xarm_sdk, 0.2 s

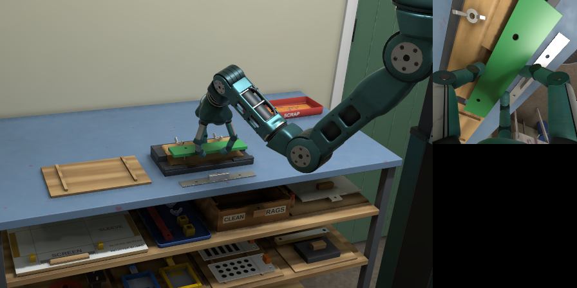R 302 -457 64, 0 -6 -100, 0 100 -6, 58, tips 0 -44 153, 29 17 151, -29 17 151. Base. Camera 921 876 772, -39 -82 -43, -91 40 7
arm.set_servo_cartesian([302.3, -456.7, 64.0, -176.8, 0.2, 179.9])
arm.set_gripper_position(333)
arm.move_thumb(0.0, -44.3, 152.7)
arm.move_index(29.2, 16.9, 151.0)
arm.move_middle(-29.3, 16.9, 150.5)
base.move(0.0, 0.0, 0.0)

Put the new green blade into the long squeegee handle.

arm.set_servo_cartesian([302.3, -456.8, 54.9, -176.8, 0.2, 179.9])
arm.set_gripper_position(248)
arm.move_thumb(0.0, -26.6, 149.1)
arm.move_index(19.2, 10.9, 147.9)
arm.move_middle(-19.1, 10.7, 147.3)
base.move(0.2, 0.0, 0.0)
